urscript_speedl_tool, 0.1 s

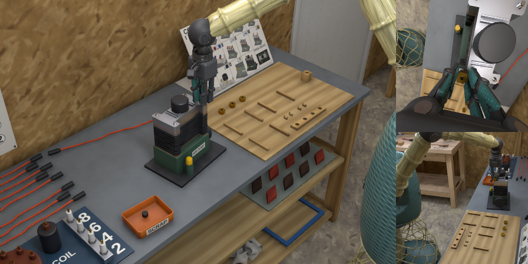R 6 958 1407, 0 100 0, -69 0 72, 22. Camera 1197, -1 62 79, 100 1 0

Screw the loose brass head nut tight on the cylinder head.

speedl(in_tool([0.000, 0.000, 0.000, -0.01, -0.01, 0.87]), a=5)
rq_move(177)
